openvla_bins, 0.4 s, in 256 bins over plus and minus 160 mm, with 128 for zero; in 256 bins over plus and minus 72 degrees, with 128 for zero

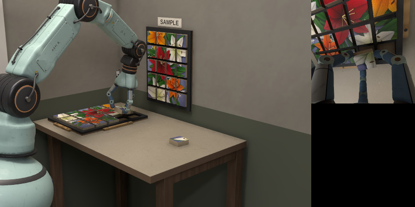R -140 15 1817, -22 94 26, 98 21 5, 56, tips 0 -35 146, 31 18 146, -32 18 146. Base. Camera 542, -1 -97 -26

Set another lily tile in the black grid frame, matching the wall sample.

128 130 130 128 132 129 74 128 128 128 129 127 128 128 128 128 128 128 128
